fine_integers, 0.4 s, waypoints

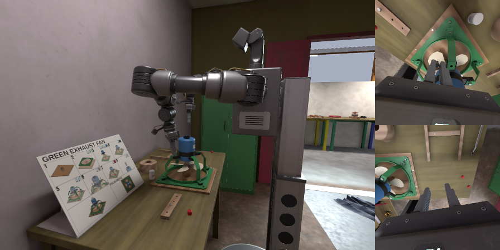R 496 -299 302, 0 0 -100, 27 -96 0, 36. L 438 104 179, -13 -8 -99, 59 -80 -1, 10. Base. Camera 51 950 459, 34 -93 -14, -94 -34 0
49552,-29933,30167,31102,4283,24,3636,43764,10440,17861,29393,9675,-2335,1029,0,0,0

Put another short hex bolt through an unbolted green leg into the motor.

49576,-29909,30142,31109,4283,21,3636,45154,6182,17962,27973,12780,-2201,835,35,0,0
